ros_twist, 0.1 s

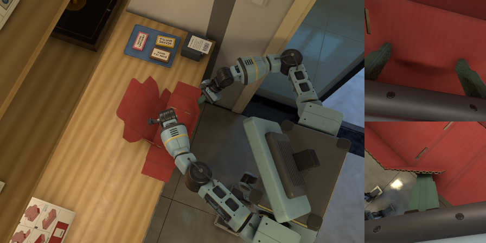R 533 -225 52, 30 52 -80, 89 -45 4, 0. L 585 -26 16, -10 -1 -100, 15 -99 0, 99. Base. Camera 392 440 1591, 10 -33 -94, -88 -47 7

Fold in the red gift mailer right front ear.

right_twist: {linear: {x: 0.072, y: 0.130, z: 0.024}, angular: {x: 0.18, y: 0.30, z: -0.45}}
right_gripper: {position: 0.000}
left_twist: {linear: {x: 0.000, y: 0.000, z: 0.000}, angular: {x: 0.00, y: 0.00, z: 0.00}}
left_gripper: {position: 0.099}
cmd_vel: {linear: {x: 0.000, y: 0.000}, angular: {z: 0.00}}
